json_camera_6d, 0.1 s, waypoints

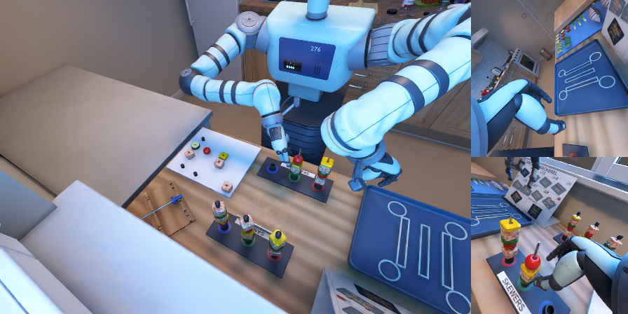R 166 4 664, 48 61 63, -17 77 -62, 24, tips 13 13 105, 12 64 106, 6 37 57. L 300 61 484, 8 60 80, -100 8 4, 27, tips 13 -12 105, 12 -66 105, 5 -36 62. Base. Camera 634, -8 -63 -77
{"right": {"position": [0.166, 0.004, 0.664], "rotation": [0.857, -0.191, -0.478, -0.173, 0.768, -0.617], "gripper": 0.024, "thumb": [0.013, 0.013, 0.105], "index": [0.012, 0.064, 0.106], "middle": [0.006, 0.037, 0.057]}, "left": {"position": [0.300, 0.061, 0.484], "rotation": [0.046, 0.795, -0.604, -0.996, 0.085, 0.035], "gripper": 0.027, "thumb": [0.013, -0.012, 0.105], "index": [0.012, -0.066, 0.105], "middle": [0.005, -0.036, 0.062]}, "base": [0.000, 0.000, 0.000]}

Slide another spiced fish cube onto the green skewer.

{"right": {"position": [0.126, 0.000, 0.675], "rotation": [0.857, -0.199, -0.474, -0.164, 0.768, -0.619], "gripper": 0.030, "thumb": [0.013, 0.010, 0.105], "index": [0.013, 0.069, 0.106], "middle": [0.006, 0.037, 0.061]}, "left": {"position": [0.300, 0.061, 0.484], "rotation": [0.046, 0.795, -0.605, -0.996, 0.085, 0.036], "gripper": 0.027, "thumb": [0.012, -0.012, 0.105], "index": [0.012, -0.066, 0.105], "middle": [0.005, -0.037, 0.062]}, "base": [0.001, 0.000, 0.000]}
